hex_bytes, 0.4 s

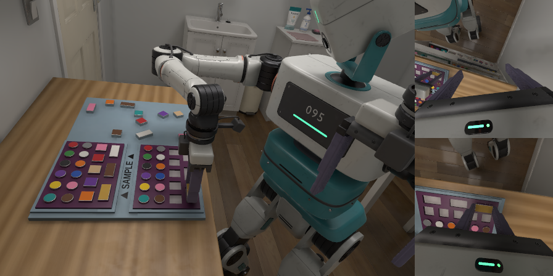R 38 517 495, 0 100 0, 12 0 -99, 51. L 270 297 262, 0 100 0, 56 0 -83, 128. Base. Camera 562, 9 58 81, 99 -15 0

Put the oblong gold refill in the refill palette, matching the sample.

800803855800800800AAF800800800800800800000800800800
